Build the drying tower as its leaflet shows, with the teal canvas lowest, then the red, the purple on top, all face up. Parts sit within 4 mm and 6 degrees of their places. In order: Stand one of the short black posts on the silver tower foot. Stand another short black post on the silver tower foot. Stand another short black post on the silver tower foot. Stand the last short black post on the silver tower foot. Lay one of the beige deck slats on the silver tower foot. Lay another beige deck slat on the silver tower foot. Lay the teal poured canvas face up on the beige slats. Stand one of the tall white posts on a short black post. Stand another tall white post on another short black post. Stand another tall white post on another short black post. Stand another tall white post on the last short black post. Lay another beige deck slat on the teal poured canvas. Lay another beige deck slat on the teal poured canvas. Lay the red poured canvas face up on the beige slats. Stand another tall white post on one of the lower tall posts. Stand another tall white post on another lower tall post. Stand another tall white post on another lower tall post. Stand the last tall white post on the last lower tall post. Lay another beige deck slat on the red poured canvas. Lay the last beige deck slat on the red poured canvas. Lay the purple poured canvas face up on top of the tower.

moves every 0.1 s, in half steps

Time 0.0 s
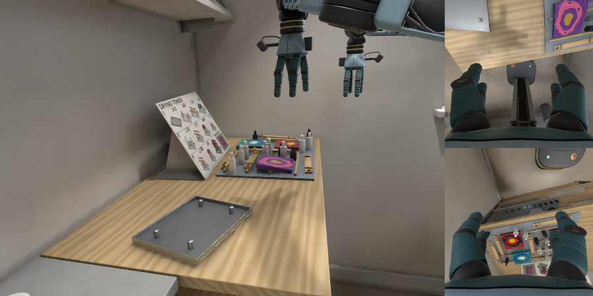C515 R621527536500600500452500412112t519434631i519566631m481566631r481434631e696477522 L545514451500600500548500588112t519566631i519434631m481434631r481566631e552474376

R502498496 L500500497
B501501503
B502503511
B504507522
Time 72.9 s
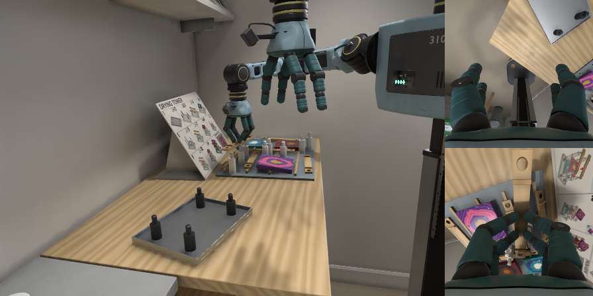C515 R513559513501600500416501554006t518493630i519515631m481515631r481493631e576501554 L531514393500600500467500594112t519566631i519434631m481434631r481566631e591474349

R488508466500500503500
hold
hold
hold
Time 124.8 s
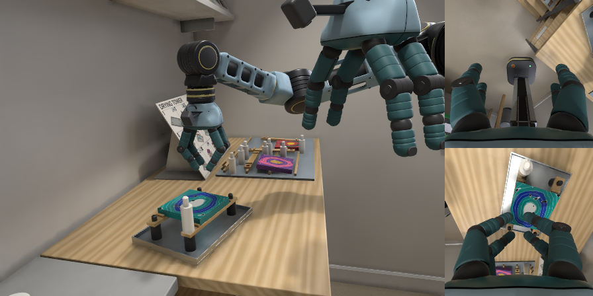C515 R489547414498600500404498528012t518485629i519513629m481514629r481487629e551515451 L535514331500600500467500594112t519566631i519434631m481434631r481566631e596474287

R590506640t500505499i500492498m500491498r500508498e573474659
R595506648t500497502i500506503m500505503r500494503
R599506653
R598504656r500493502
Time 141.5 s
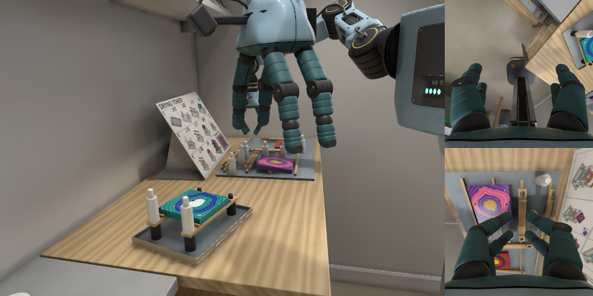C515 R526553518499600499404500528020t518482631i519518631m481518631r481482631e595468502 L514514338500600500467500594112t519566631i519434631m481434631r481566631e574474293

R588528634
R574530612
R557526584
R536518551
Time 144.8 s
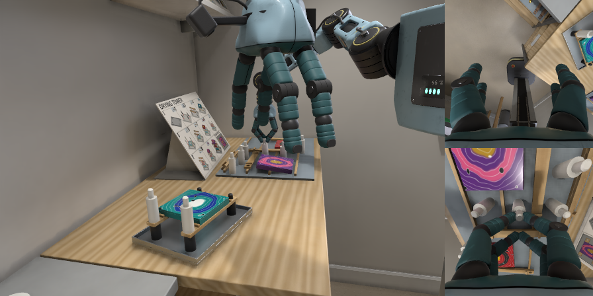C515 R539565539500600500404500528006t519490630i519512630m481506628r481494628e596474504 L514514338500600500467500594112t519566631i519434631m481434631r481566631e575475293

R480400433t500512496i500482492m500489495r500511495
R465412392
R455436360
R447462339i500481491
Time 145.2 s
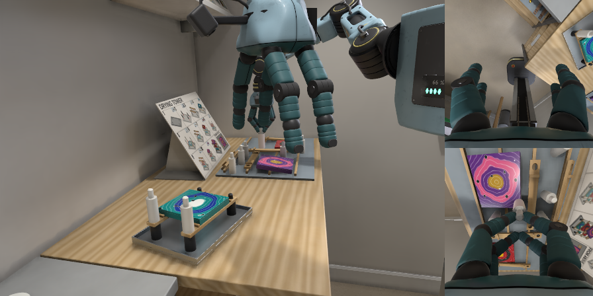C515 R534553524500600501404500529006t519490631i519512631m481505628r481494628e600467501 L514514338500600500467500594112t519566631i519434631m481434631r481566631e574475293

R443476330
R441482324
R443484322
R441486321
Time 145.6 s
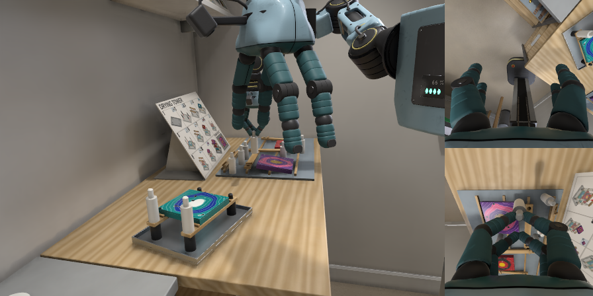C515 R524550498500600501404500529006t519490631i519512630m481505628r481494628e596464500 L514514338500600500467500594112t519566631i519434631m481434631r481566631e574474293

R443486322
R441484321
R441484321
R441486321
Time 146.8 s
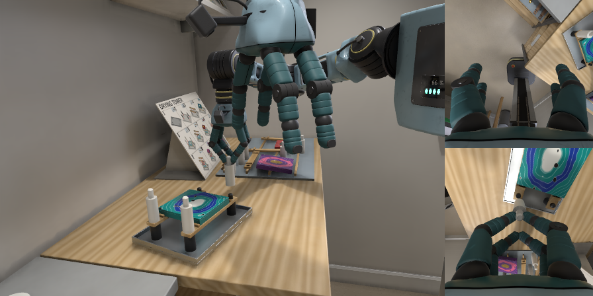C515 R503551436500600500404500529006t519490631i519512630m481505628r481494628e552512492 L514514338500600500467500594112t519566631i519434631m481434631r481566631e575474293

R503500493t500507497i500487495m500495498r500505498
Rt500504498i500492497m500499500r500501500
hold
hold
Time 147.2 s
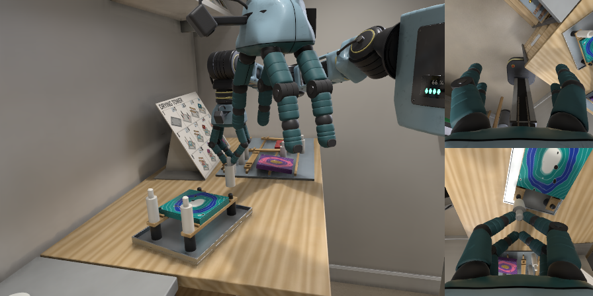C515 R503551435500600500404500529007t519489631i519513631m481507629r481493629e552512492 L514514338500600500467500594112t519566631i519434631m481434631r481566631e575474293

R501500494i500491497
R501502492
R502504489
R501506487
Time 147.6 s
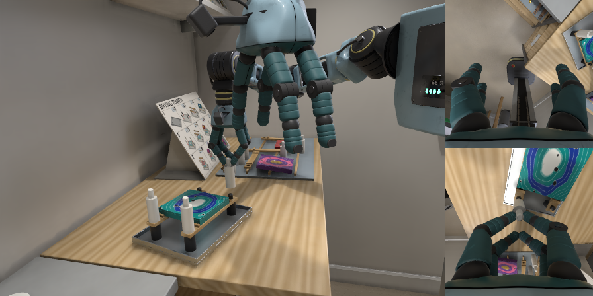C515 R503552434500600500404500529007t519489631i519513631m481507629r481493629e552513491 L514514338500600500467500594112t519566631i519434631m481434631r481566631e575474293

R501508487
R502510489
R503512493
R504514495
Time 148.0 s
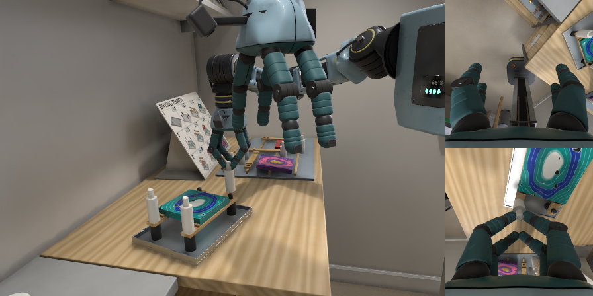C515 R502554433500600500404500529007t519489631i519513631m481507629r481493629e551514490 L514514338500600500467500594112t519566631i519434631m481434631r481566631e575474293

R502514496
R503514498
R502514499
R502514499
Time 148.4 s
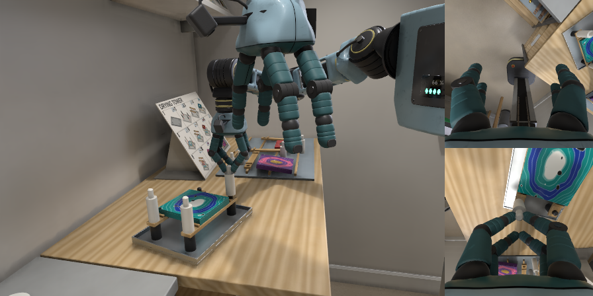C515 R502556432500600500404500529007t519489631i519513631m481507629r481493629e551515490 L514514338500600500467500594112t519566631i519434631m481434631r481566631e575474293

R502512499
R503512498
R504512499
R504514499
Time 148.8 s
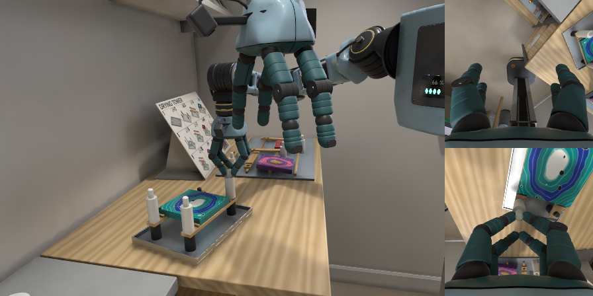C515 R502558432500600500404500529007t519489631i519513631m481507629r481493629e551515490 L514514338500600500467500594112t519566631i519434631m481434631r481566631e575474293

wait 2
Rt500506498i500490496m500497498r500503498
R502502499t500507497i500488495m500495497r500505497
Rt500508497i500486494m500493497r500507497
Rt500510496i500485493m500492496r500509496
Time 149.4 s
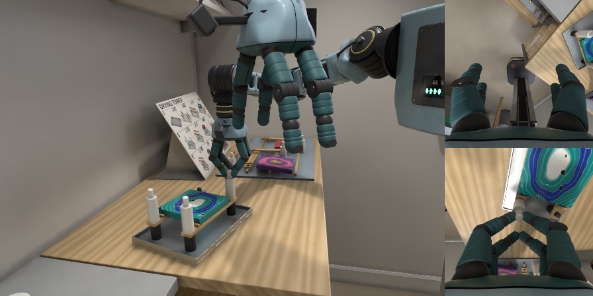C515 R503559432500600500404500529007t519489631i519512630m481506628r481494628e552516490 L514514338500600500467500594112t519566631i519434631m481434631r481566631e574474293

R502498499t500511495i500483492m500490495r500510495
hold
hold
Rt500510496
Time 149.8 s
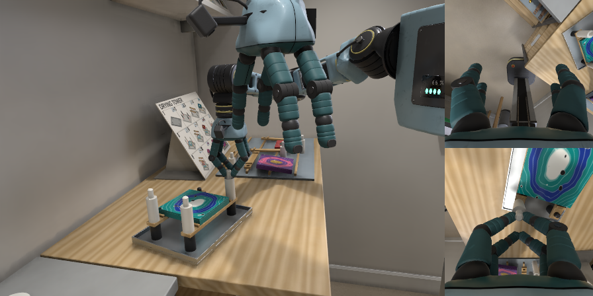C515 R502559432500600500404500529006t519490630i519512630m481506628r481494628e552516490 L514514338500600500467500594112t519566631i519434631m481434631r481566631e574474293

Rt500509497i500486494m500492496r500508496
Rt500504499i500494498m500496499r500503499
Rt500499500i500501500m500501500r500499500
Rt500497500i500503500m500503500r500497500
Rt500495500i500504500m500505500r500495500
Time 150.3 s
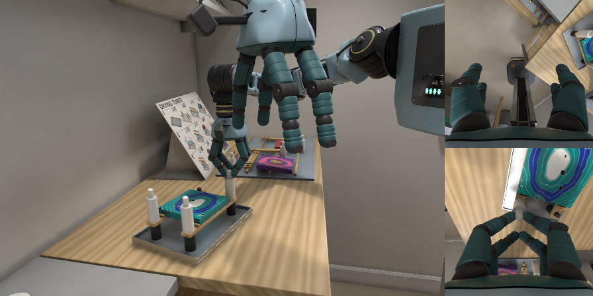C515 R502559432500600500404500529010t519488631i519514631m481507629r481492629e552516490 L514514338500600500467500594112t519566631i519434631m481434631r481566631e575474293

Rt500492500i500508500m500509501r500491501
Rt500493500i500506500m500510502r500490502
Rm500509502r500492502
Rr500494501
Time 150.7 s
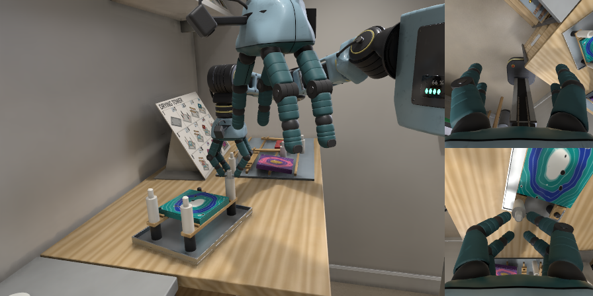C515 R502559432500600500404500529024t519480631i519520631m481517630r481483630e552516490 L514514338500600500467500594112t519566631i519434631m481434631r481566631e575474293

Rr500497501
hold
R504482499m500501500
R503460500r500499500
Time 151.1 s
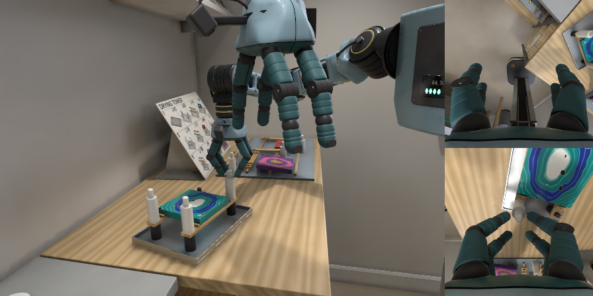C515 R502559432500600500404500529025t519479631i519520631m481520631r481480631e552516490 L514514338500600500467500594112t519566631i519434631m481434631r481566631e575474293

R506440518m500501500
R510430545t500502500i500498500m500498500r500502500
R514442576t500503499i500496499m500496499r500505499
R521464603t500502500i500499500m500498500r500502500
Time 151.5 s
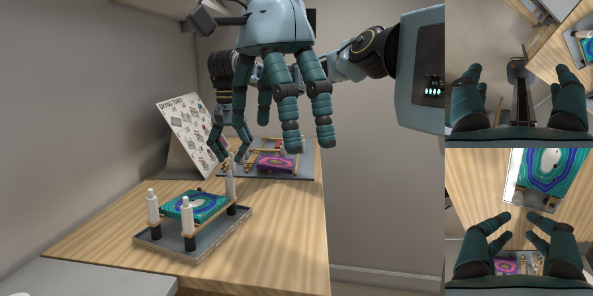C515 R503551436500600500404500529023t519480631i519520631m481519631r481481631e554510494 L514514338500600500467500594112t519566631i519434631m481434631r481566631e575474293

R526484626t500503499i500495499m500495499r500505499
R527496645t500500501i500500501m500501501r500499501e601298541
R529500658t500503499i500495499m500495499r500505499
R529500668t500499501i500501501m500502501r500498501
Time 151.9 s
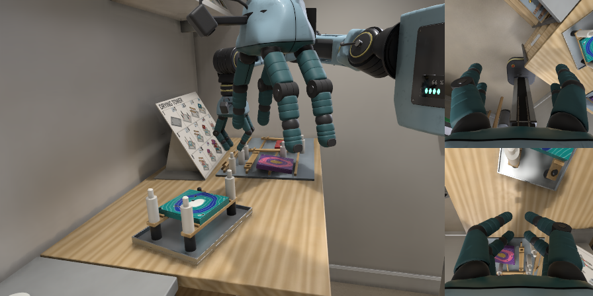C515 R507549458500600500404500528018t519483631i519517630m481516631r481484631e568482502 L514514338500600500467500594112t519566631i519434631m481434631r481566631e575474293

R530502677
R531504679
R532506681
R533506678i500501500r500499500
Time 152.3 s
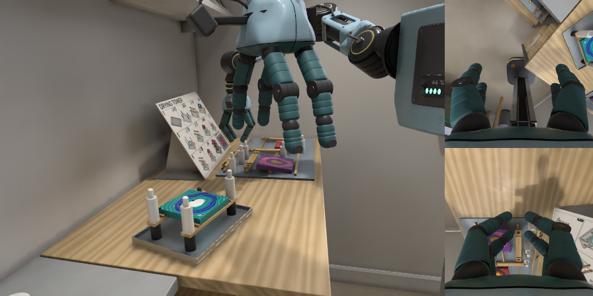C515 R510550484500600499404500528019t519482631i519517631m481518631r481483631e581468501 L514514338500600500467500594112t519566631i519434631m481434631r481566631e574474293

R533508678
R533508675
R533512675
R533514675
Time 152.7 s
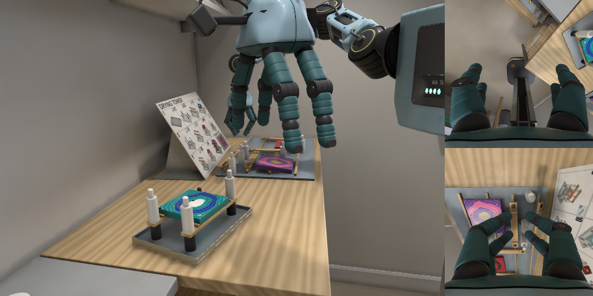C515 R515551511499600499404500529020t519482631i519518631m481518631r481482631e586468501 L514514338500600500467500594112t519566631i519434631m481434631r481566631e575474293

R533522671
R531530662
R526532636
R521530605
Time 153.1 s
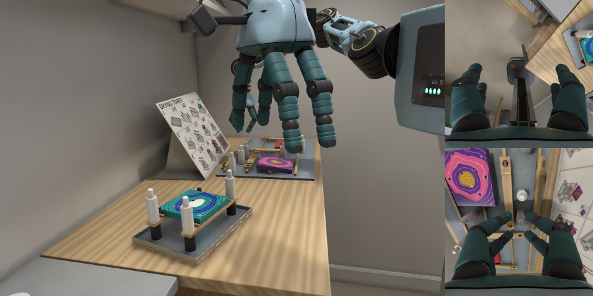C515 R519555536499600499404500529020t519482631i519518631m481518631r481482631e584474504 L514514338500600500467500594112t519566631i519434631m481434631r481566631e575474293

R514522568
hold
hold
hold
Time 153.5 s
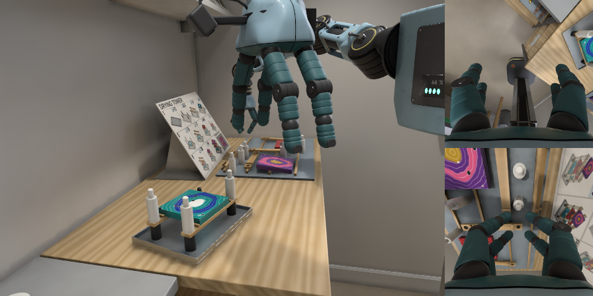C515 R521558545500600499404500529020t519482631i519518631m481518631r481482631e581478504 L514514338500600500467500594112t519566631i519434631m481434631r481566631e575474293

hold
hold
R502516499
R503532498
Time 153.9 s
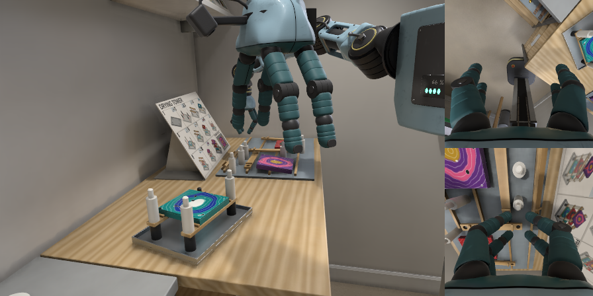C515 R521559545500600500404500529020t519482631i519518631m481518631r481482631e581478504 L514514338500600500467500594112t519566631i519434631m481434631r481566631e575474293

R503548498
R503554498
R502550496
R503538498
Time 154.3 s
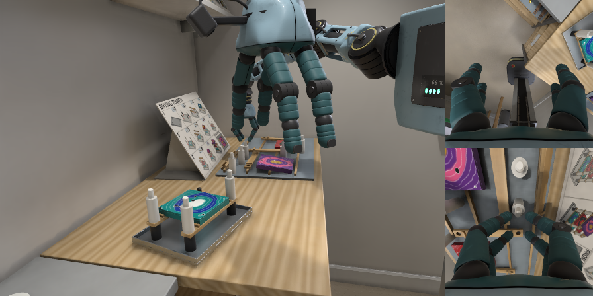C515 R521567545500600500404500529020t519482631i519518631m481518631r481482631e579481505 L514514338500600500467500594112t519566631i519434631m481434631r481566631e575474293

R503524498
hold
hold
Rt500506500i500495500m500495500r500505500
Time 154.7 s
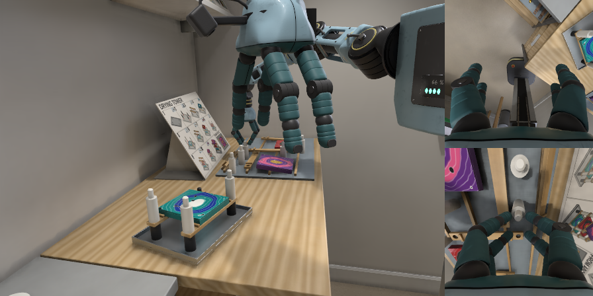C515 R521569545500600500404500529020t519482631i519518631m481518631r481482631e578482505 L514514338500600500467500594112t519566631i519434631m481434631r481566631e575474293

hold
Rt500506500m500495500r500505500
Rt500504500i500495500m500495500r500505500
Rt500504498i500495498m500494498r500506498
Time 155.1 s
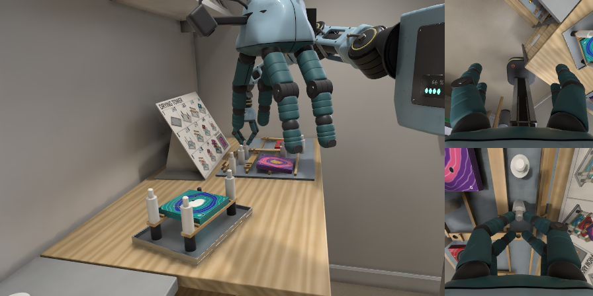C515 R521569545500600500404500529009t519488632i519513631m481512631r481488631e578482505 L514514338500600500467500594112t519566631i519434631m481434631r481566631e575474293

Rt500508496i500488495m500488495r500512495
Rt500512494i500482491m500484492r500516492
hold
Rt500512495i500481491m500487493r500512493
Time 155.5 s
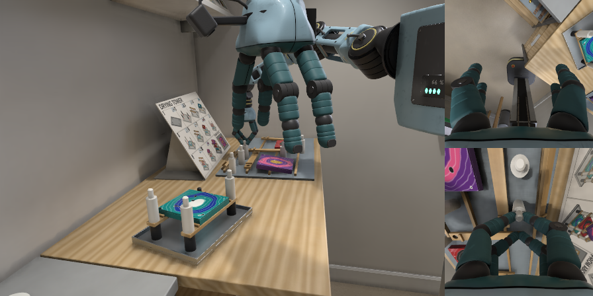C515 R521569545500600500404500529006t519490630i519512630m481505628r481494628e578482505 L514514338500600500467500594112t519566631i519434631m481434631r481566631e575474293

Rr500512494
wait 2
R502472499
R500444497
R498402487
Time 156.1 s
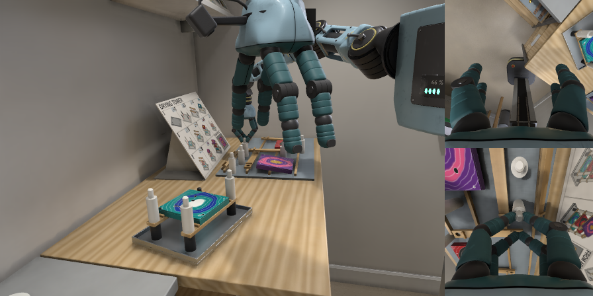C515 R520565545500600500404500529006t519490630i519512630m481505628r481494628e579481505 L514514338500600500467500594112t519566631i519434631m481434631r481566631e575474293

R492376471
R477382433
R461406393
R447442356
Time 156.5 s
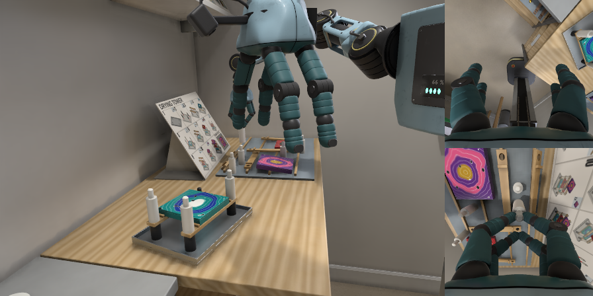C515 R517549535500600500404500529006t519490630i519512630m481505628r481494628e584474503 L514514338500600500467500594112t519566631i519434631m481434631r481566631e575474293

R439468338
R436486327e477488492
R435494325
R435496323
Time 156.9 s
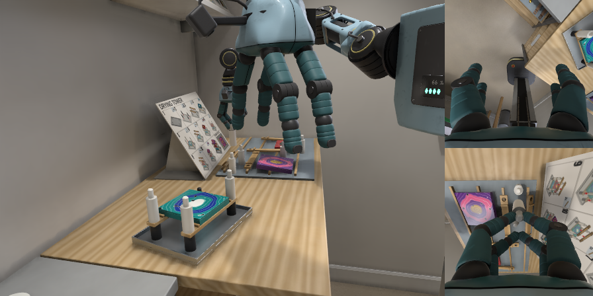C515 R507546510500600501404500529006t519490630i519512630m481505628r481494628e581471502 L514514338500600500467500594112t519566631i519434631m481434631r481566631e574474293

R435498323
R435498323
R435498323
R435500323498500501500
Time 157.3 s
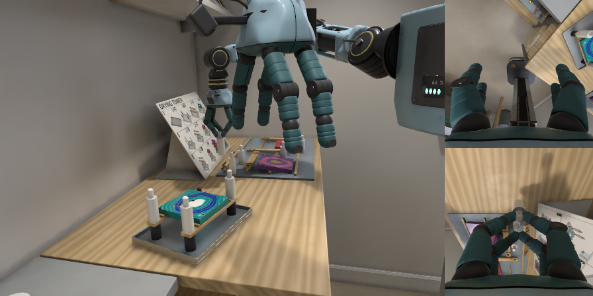C515 R496546483501600501404501528006t519490630i519512630m481505628r481494628e571478502 L514514338500600500467500594112t519566631i519434631m481434631r481566631e575474293

R436504327e392694466
R439514335
R442520342
R450524361
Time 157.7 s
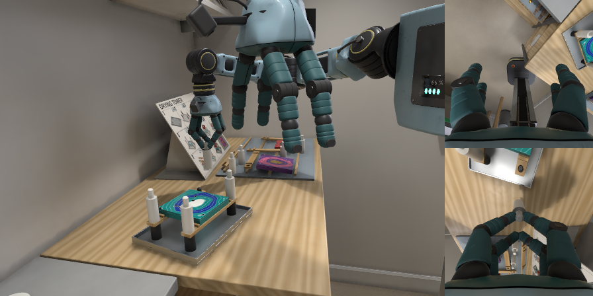C515 R487549459501600500404501529006t519490630i519512630m481505628r481494628e555506496 L514514338500600500467500594112t519566631i519434631m481434631r481566631e575474293

R462522387
R476514429
R491508463
hold
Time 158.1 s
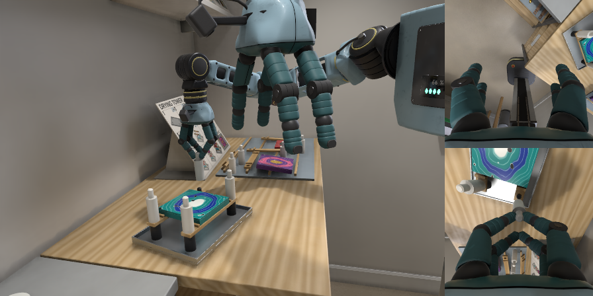C515 R483551448501600500404500529006t519490630i519512630m481505628r481494628e547515486 L514514338500600500467500594112t519566631i519434631m481434631r481566631e575474293

R502500496
hold
hold
R502498496
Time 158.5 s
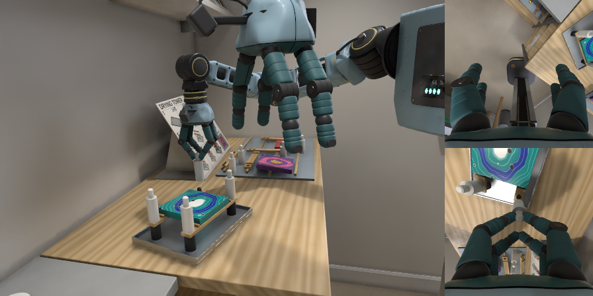C515 R483551448500600500404500528006t519490630i519512630m481505628r481494628e546516486 L514514338500600500467500594112t519566631i519434631m481434631r481566631e575474293

R501500494
R500502493
R497504490
R498506487
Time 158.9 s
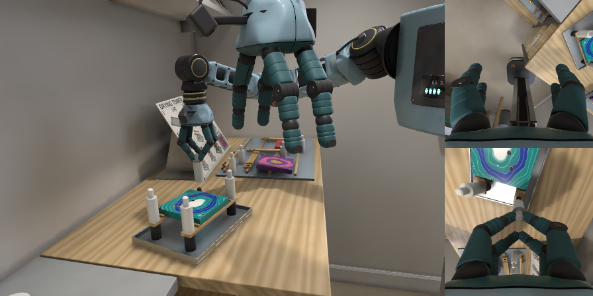C515 R482552447500600500404500528006t519490630i519512630m481505628r481494628e546516485 L514514338500600500467500594112t519566631i519434631m481434631r481566631e575474293

R499508488
R500510490
R500512493500500503500
R501512494
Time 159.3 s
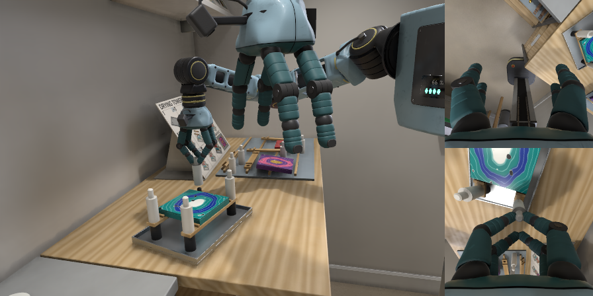C515 R481554445500600500404500528006t519490630i519512630m481505628r481494628e545517484 L514514338500600500467500594112t519566631i519434631m481434631r481566631e575474293

R502512496
R503512498
R503514498
R503514498
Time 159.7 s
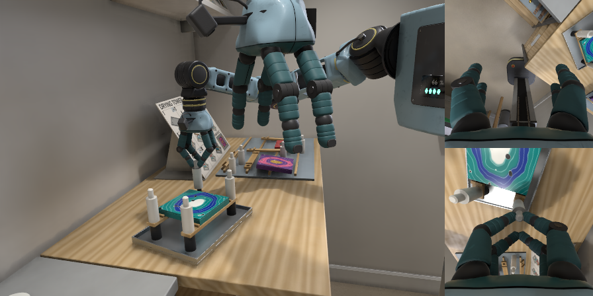C515 R481556445499600500404499528006t519490630i519512630m481505628r481494628e546518484 L514514338500600500467500594112t519566631i519434631m481434631r481566631e575474293

R503514498
R502514499
R503514500
R503512500
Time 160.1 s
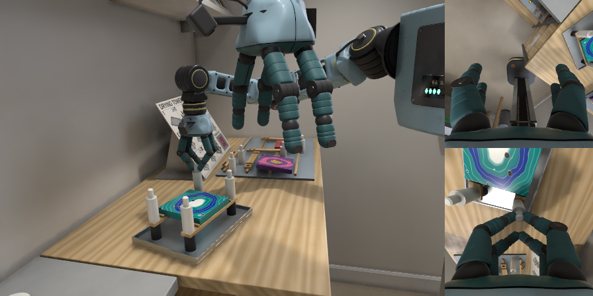C515 R481558445499600500404499528006t519490630i519512630m481505628r481494628e546518484 L514514338500600500467500594112t519566631i519434631m481434631r481566631e575474293

R504508499t500511496i500480491
hold
hold
R502502499
hold
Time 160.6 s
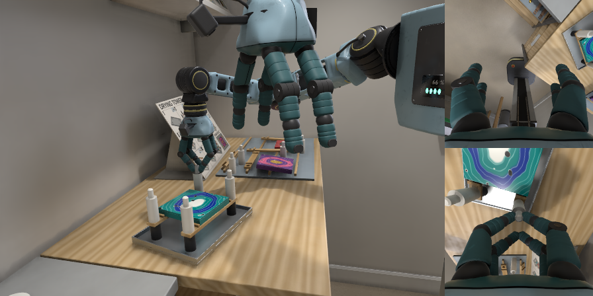C515 R482559445499600500404499528006t519489631i519511630m481505628r481494628e546518484 L514514338500600500467500594112t519566631i519434631m481434631r481566631e575474293

hold
R502498499
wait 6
Rm500488493r500511494
Ri500482491m500490494r500510494
Rt500506498i500491496m500496497r500504497
Rt500499500i500501500m500502500r500498500
Rt500498500i500502500m500505501r500495501
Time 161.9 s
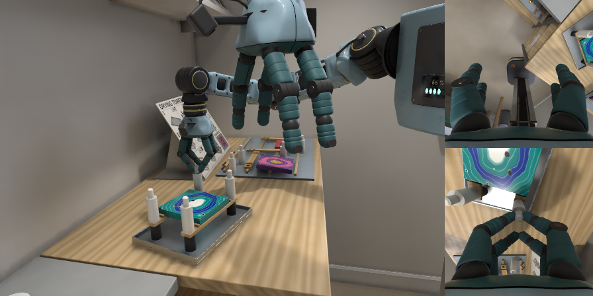C515 R481559445499600500404499528009t519488631i519513631m481507628r481493628e546518484 L514514338500600500467500594112t519566631i519434631m481434631r481566631e575474293

Rt500496500i500504500m500506501r500494501
Rt500491500i500508500m500511501r500490501
Ri500508500m500510502r500490502
Rt500495500i500505500m500508502r500492502
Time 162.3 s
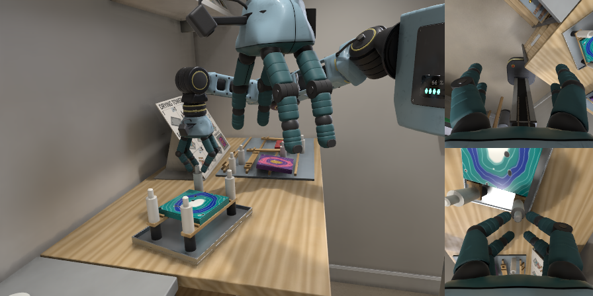C515 R481559445499600500404499528024t519480631i519520631m481517630r481483630e546518484 L514514338500600500467500594112t519566631i519434631m481434631r481566631e575474293

Rm500505501r500495501
R504482499r500497501
R502460499
R510440515e497474510
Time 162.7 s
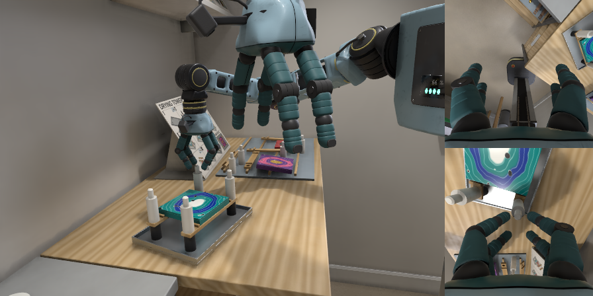C515 R481556445499600500404499528025t519479631i519521631m481520631r481479631e546518484 L514514338500600500467500594112t519566631i519434631m481434631r481566631e575474293

R523434540e513454532
R539446573e543438560
R556470603e571418579
R567492629e597382588
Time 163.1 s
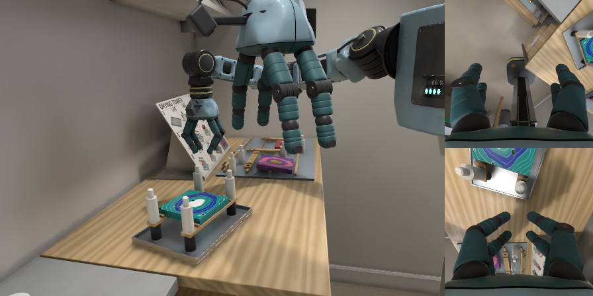C515 R487549456499600500404499528025t519479631i519521631m481521631r481479631e551510492 L514514338500600500467500594112t519566631i519434631m481434631r481566631e575474293

R577506646e613334579
R582510657e612304551
R586512662
R588512668
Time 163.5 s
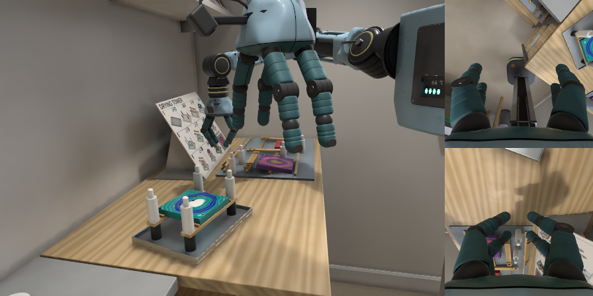C515 R498552479499600500404499528025t519479631i519521631m481521631r481479631e568484502 L514514338500600500467500594112t519566631i519434631m481434631r481566631e575474293

R587512671
R588512673
R589514674
R590516672502500499500
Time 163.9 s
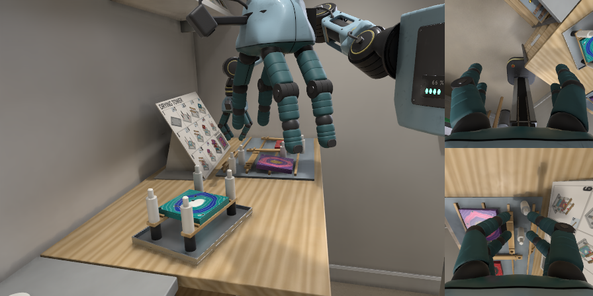C515 R511554505499600499404499528025t519479631i519521631m481521631r481479631e581470502 L514514338500600500467500594112t519566631i519434631m481434631r481566631e575474293

R589516670
R587524664
R582538657
R569552628
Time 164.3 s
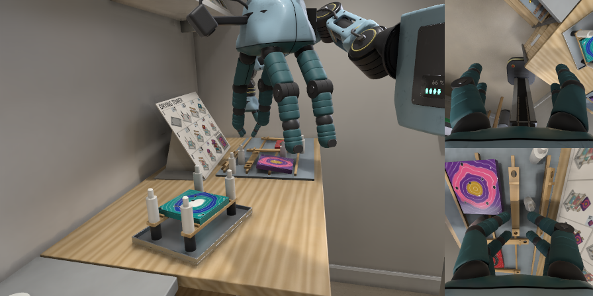C515 R523558530499600499404499528025t519479631i519521631m481521631r481479631e587470502 L514514338500600500467500594112t519566631i519434631m481434631r481566631e575474293

R548564588
R528556549
hold
hold
